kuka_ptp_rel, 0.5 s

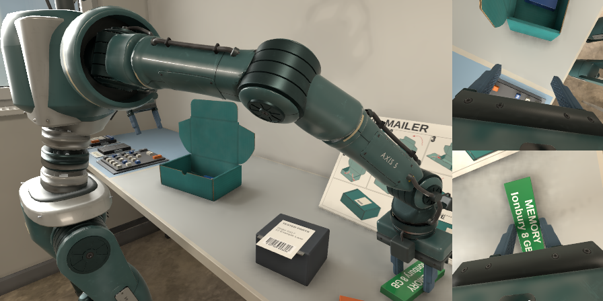R joints 73 78 -114 62 112 -38 -15, 404 -646 21, 26 -5 -96, -16 -99 1, 45. L joints 104 87 -117 131 95 -61 -36, 330 272 176, 10 -36 -93, -97 -24 -1, 96. Torso joints 471. Base. Camera -170 -772 422, 62 73 -29, 76 -65 -2

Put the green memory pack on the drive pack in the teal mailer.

R: PTP_REL {A1 4.78, A2 4.13, A3 1.42, A4 5.81, A5 -6.59, A6 -4.45, A7 3.09}
R: GRIP(41.4)
L: PTP_REL {A1 0.01, A2 0.12, A3 -0.01, A4 0.06, A5 -0.01, A6 -0.01, A7 -0.06}
